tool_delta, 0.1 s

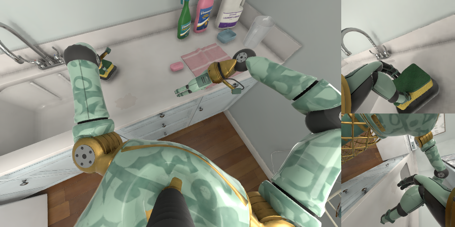R 70 383 262, -23 90 37, -90 -6 -43, 76, tips 13 -5 104, 18 84 105, 3 84 105. L -394 495 487, 4 95 31, 92 9 -38, 46, tips 13 -10 105, 18 -69 105, 4 -68 106. Camera 563, 0 92 39, 100 0 0

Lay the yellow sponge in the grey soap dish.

R500500500500500500501t500500500i500500500m500500500 L497500517500500500483t500492499i500504499m500504499
